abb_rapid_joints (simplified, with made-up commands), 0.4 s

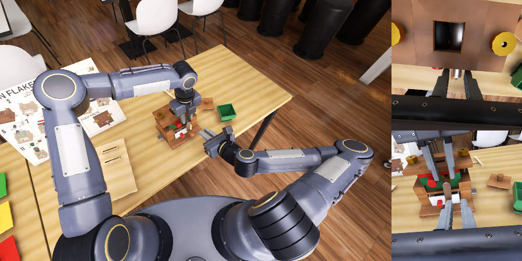R joints 63 82 58 145 0 -57 -98, 419 -85 115, 80 46 -38, 48 -87 -4, 13. L joints 1 63 50 84 -63 77 -83, 485 -20 129, 0 0 -100, 50 -86 0, 25. Torso joints 492. Base. Camera 42 -9 732, 53 -6 -84, -11 -99 0
T_ROB_R: MoveAbsJ [62.7,82.4,58.3,145.0,0.1,-56.9,-98.1], v10, fine, tool0;
T_ROB_R: g_MoveTo 13.3;
T_ROB_L: MoveAbsJ [0.9,63.0,50.2,84.4,-62.9,76.5,-83.3], v10, fine, tool0;
T_ROB_L: g_MoveTo 25.0;
Set_torso [492.3];
Set_base [0.0,0.0,0.0];

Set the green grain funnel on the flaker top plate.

T_ROB_R: MoveAbsJ [59.1,58.6,68.3,138.9,40.1,-44.2,-99.2], v300, fine, tool0;
T_ROB_R: g_MoveTo 74.9;
T_ROB_L: MoveAbsJ [8.9,51.9,53.5,93.2,-57.3,77.3,-78.1], v200, fine, tool0;
Set_base [0.0,0.1,0.0];
